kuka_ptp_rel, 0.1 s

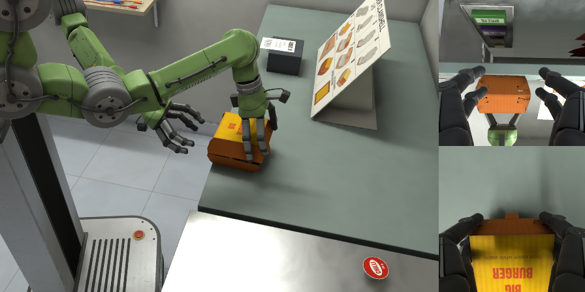R joints -22 -16 67 54 132 111 -84, 534 -73 927, 29 -11 -95, -37 -93 0, 83, tips 18 -50 146, 18 49 147, -18 70 149, -18 -70 149. L joints -59 -52 33 98 -45 -49 -4, 356 14 869, 82 -27 -50, 31 95 0, 79, tips 18 48 146, 18 -48 146, -18 -48 146, -18 48 147. Torso joints 780. Base. Camera 342 -836 1616, 8 73 -68, 100 -8 3

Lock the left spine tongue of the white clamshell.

R: PTP_REL {A1 -0.21, A2 0.20, A3 -0.28, A4 0.13, A5 -3.00, A6 2.63, A7 6.72}
L: PTP_REL {A1 1.93, A2 -0.09, A3 -0.81, A4 -0.03, A5 -1.85, A6 2.71, A7 -0.18}
L: GRIP(80.0)
